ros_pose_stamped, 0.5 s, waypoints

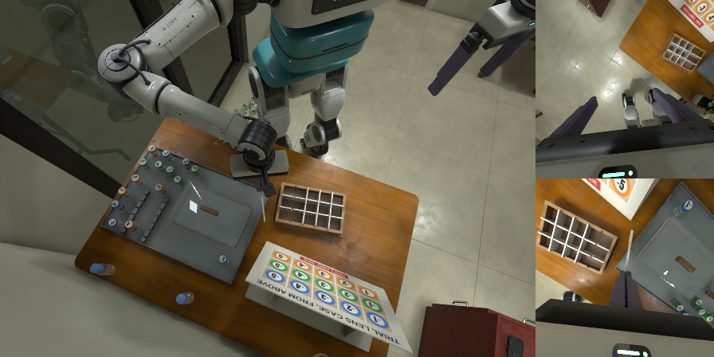R 399 -332 121, 0 0 -100, -27 -96 0, 3. L 420 133 379, 0 0 -100, 0 -100 0, 128. Base. Camera 652 -419 852, -34 15 -93, 38 93 1
right_pose: {position: {x: 0.3986, y: -0.3317, z: 0.1208}, orientation: {x: -0.991, y: 0.135, z: -0.002, w: 0.001}}
right_gripper: {position: 0.0026}
left_pose: {position: {x: 0.4198, y: 0.1330, z: 0.3793}, orientation: {x: -1.000, y: -0.001, z: 0.000, w: 0.000}}
left_gripper: {position: 0.1280}
base: {forward: 0.0000, left: 0.0000, turn_left: 0.000}

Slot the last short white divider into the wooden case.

right_pose: {position: {x: 0.4243, y: -0.2338, z: 0.0908}, orientation: {x: -0.961, y: 0.277, z: -0.005, w: 0.005}}
right_gripper: {position: 0.0004}
left_pose: {position: {x: 0.4197, y: 0.1332, z: 0.3794}, orientation: {x: -1.000, y: -0.001, z: 0.000, w: 0.000}}
base: {forward: 0.0001, left: -0.0001, turn_left: 0.000}
